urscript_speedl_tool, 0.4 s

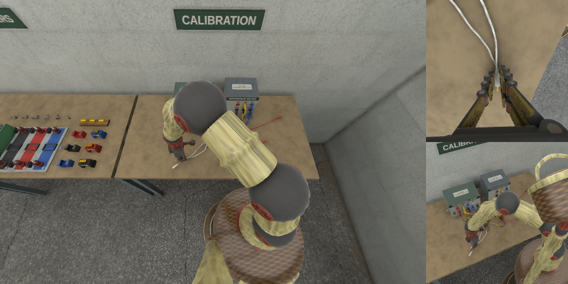R -179 892 363, 0 100 0, 27 0 -96, 11. Base. Camera 924, 0 88 47, 100 0 0

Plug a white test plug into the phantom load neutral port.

speedl(in_tool([0.080, -0.083, -0.176, 0.00, -0.01, 0.96]), a=5)
rq_move(254)
set_base([0.000, 0.000, 0.000])
